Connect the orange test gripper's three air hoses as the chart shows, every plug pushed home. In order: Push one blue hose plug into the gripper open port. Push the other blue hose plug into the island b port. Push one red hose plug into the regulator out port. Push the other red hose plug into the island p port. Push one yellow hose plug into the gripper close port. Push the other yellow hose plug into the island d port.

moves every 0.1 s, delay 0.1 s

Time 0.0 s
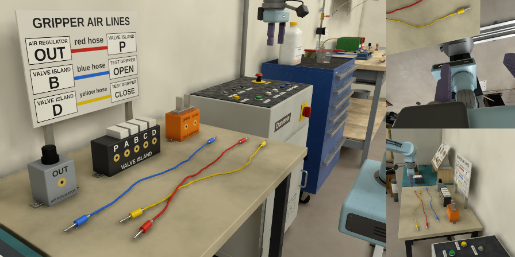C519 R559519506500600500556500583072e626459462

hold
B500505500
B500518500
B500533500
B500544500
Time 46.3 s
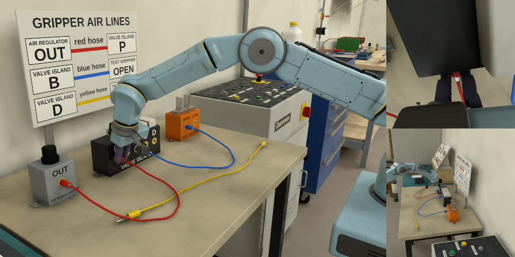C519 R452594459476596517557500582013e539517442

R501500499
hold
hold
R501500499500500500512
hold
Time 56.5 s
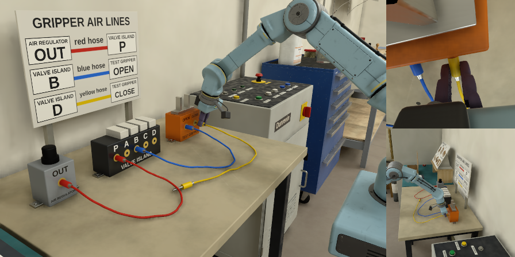C519 R508594539475595517556500583013e578501494

R491500506
R490500507
R491500506
R493500505
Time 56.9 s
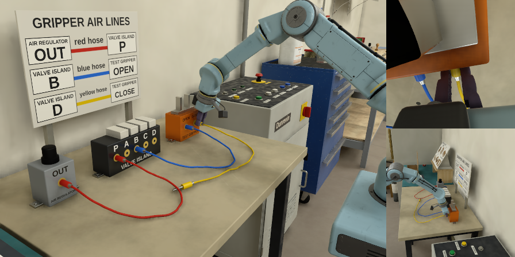C519 R505594540475595517556500583013e577503495

R494500504
hold
hold
R497500502
R500500500
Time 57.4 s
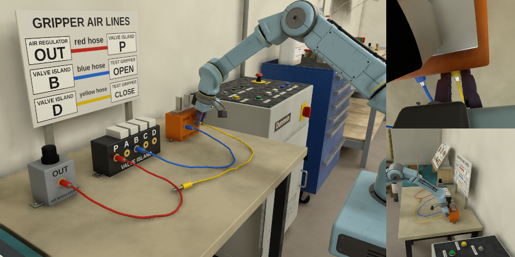C519 R505594540475595516556500583013e576503495

hold
hold
R500500500500500500512
hold
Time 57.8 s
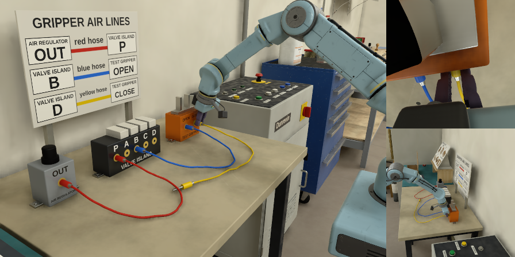C519 R505594540474595517556500583013e577503495

hold
R501500500
hold
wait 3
R503491493500495500500
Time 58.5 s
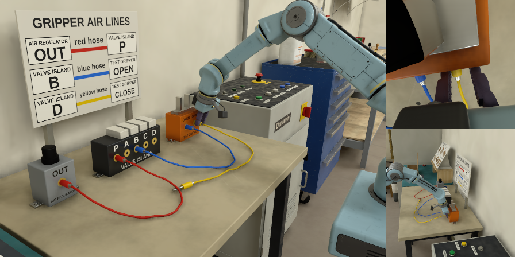C519 R505594540474595517556500583025e577503495

R505482484500489500500
R504478472500486500500
R502482461500484500505
R501485452500482500500
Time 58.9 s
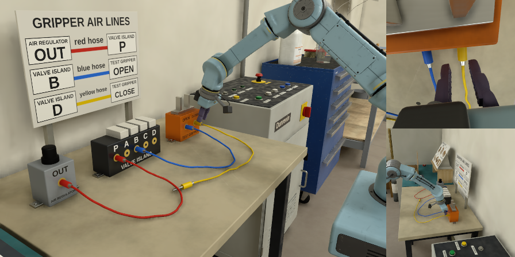C519 R507588534472595513544500590025e581497493

R500488448500482500500
R498492445500482500500
R497494444500482500500
R498497445499482500500
